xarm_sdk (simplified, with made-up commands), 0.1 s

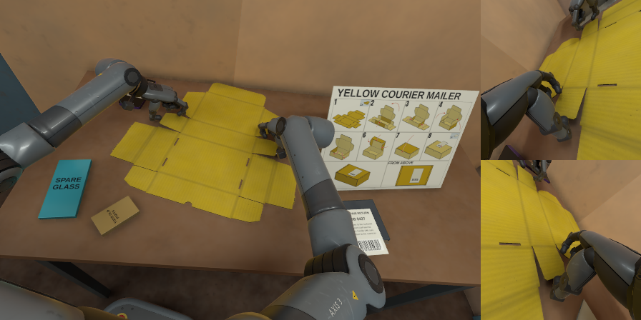R 700 -235 21, 16 0 -99, 69 72 11, 31, tips 16 13 109, 27 78 109, 6 44 75, -13 40 67. L 695 113 20, 8 -8 -99, -65 76 -11, 31, tips 16 -13 109, 27 -78 109, 6 -44 75, -13 -40 66. Base. Camera 128 -215 654, 60 8 -80, 27 -96 11
right.set_servo_cartesian([699.9, -235.0, 21.0, 173.6, 6.5, 135.6])
right.set_gripper_position(275)
right.move_thumb(15.8, 13.2, 109.0)
right.move_index(26.8, 77.8, 109.2)
right.move_middle(5.6, 43.8, 74.9)
right.move_ring(-13.1, 40.3, 67.3)
left.set_servo_cartesian([695.0, 112.6, 19.5, -173.7, 0.3, -139.5])
left.set_gripper_position(276)
left.move_thumb(15.8, -13.0, 109.0)
left.move_index(26.8, -77.6, 109.1)
left.move_middle(5.6, -43.8, 74.8)
left.move_ring(-13.1, -40.2, 66.4)
base.move(0.0, 0.0, 0.0)

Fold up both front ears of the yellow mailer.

right.set_servo_cartesian([698.7, -221.4, 42.7, 173.7, 4.9, 136.6])
right.set_gripper_position(249)
right.move_thumb(18.8, 16.2, 107.0)
right.move_index(26.5, 77.9, 109.2)
right.move_middle(5.6, 43.8, 74.2)
right.move_ring(-13.1, 40.4, 66.5)
left.set_servo_cartesian([695.3, 99.5, 42.3, -173.5, 0.2, -139.4])
left.set_gripper_position(252)
left.move_thumb(18.8, -15.2, 107.7)
left.move_index(26.5, -77.6, 109.0)
left.move_middle(5.6, -43.7, 74.1)
left.move_ring(-13.1, -40.2, 66.3)
